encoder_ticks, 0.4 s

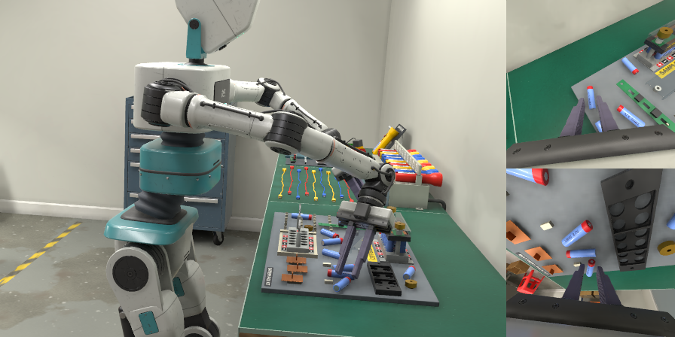R joints 84 12 -112 53 83 -102 -26, 518 -267 46, -24 -57 -79, 93 -38 0, 29. L joints 88 66 -114 97 70 -28 23, 580 333 58, 58 -22 -79, -35 -94 0, 29. Torso joints 379. Base. Camera 495 -1704 554, -14 97 -19, 99 16 5
3001,2182,769,2650,2993,889,1754,29,3054,2799,749,3156,2847,1728,2314,29,379,0,0,2048

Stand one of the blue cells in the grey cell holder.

2979,2171,767,2626,2983,904,1750,29,3054,2799,749,3156,2847,1728,2314,29,379,0,0,2048
